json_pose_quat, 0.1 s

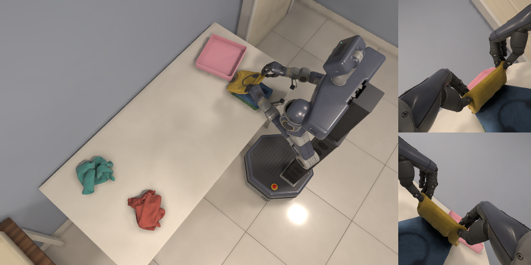R 408 -101 148, 63 28 -73, 68 27 68, 2, tips 17 33 124, 22 51 126, 4 51 126, -13 47 122, -27 49 109. L 400 40 150, 63 -24 -73, -68 27 -68, 3, tips 16 -34 125, 20 -52 126, 3 -52 127, -13 -47 121, -28 -49 109. Base. Camera 1 1023 1747, 25 -32 -91, -75 -66 2
{"right": {"position": [0.408, -0.101, 0.148], "rotation": [0.197, 0.516, 0.773, 0.311], "gripper": 0.002, "thumb": [0.017, 0.033, 0.124], "index": [0.022, 0.051, 0.126], "middle": [0.004, 0.051, 0.126], "ring": [-0.013, 0.047, 0.122], "little": [-0.027, 0.049, 0.109]}, "left": {"position": [0.400, 0.040, 0.150], "rotation": [0.208, -0.526, 0.768, -0.299], "gripper": 0.003, "thumb": [0.016, -0.034, 0.125], "index": [0.020, -0.052, 0.126], "middle": [0.003, -0.052, 0.127], "ring": [-0.013, -0.047, 0.121], "little": [-0.028, -0.049, 0.109]}, "base": [0.000, 0.000, 0.000]}

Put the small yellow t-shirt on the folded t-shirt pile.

{"right": {"position": [0.394, -0.102, 0.135], "rotation": [0.187, 0.520, 0.776, 0.303], "gripper": 0.000, "thumb": [0.017, 0.053, 0.118], "index": [0.020, 0.039, 0.121], "middle": [0.004, 0.043, 0.123]}, "left": {"position": [0.386, 0.039, 0.136], "rotation": [0.198, -0.530, 0.771, -0.293], "gripper": 0.000, "thumb": [0.016, -0.053, 0.117], "index": [0.020, -0.038, 0.120], "middle": [0.004, -0.045, 0.123]}}
